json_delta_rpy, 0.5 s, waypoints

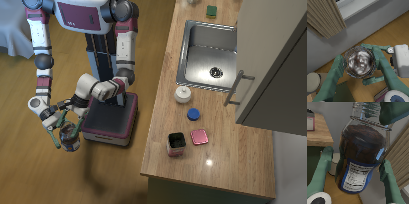R 603 66 1069, 52 84 -15, 85 -51 11, 98. L 605 83 1162, 63 -33 -70, -39 -92 9, 58. Camera 1024 475 2162, -52 -6 -85, -18 98 3

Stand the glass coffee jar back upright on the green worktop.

{"right": {"position": {"x": -39.1, "y": -62.5, "z": 10.8}, "rotation": {"roll": 0.0, "pitch": -0.1, "yaw": 0.0}}, "left": {"position": {"x": -21.1, "y": 37.5, "z": -4.7}, "rotation": {"roll": 5.4, "pitch": 2.0, "yaw": -1.8}, "grip": 0.48}}
